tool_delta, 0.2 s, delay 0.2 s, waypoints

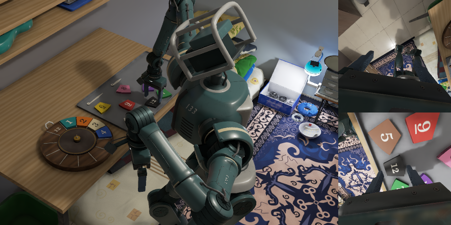R 8 1365 1683, 0 100 0, -84 0 54, 64. L -28 1025 910, 0 100 0, -21 0 98, 110. Base. Camera 1412, 4 65 76, 100 -6 0

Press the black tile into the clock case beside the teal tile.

R499499517 L500501501 B500500500
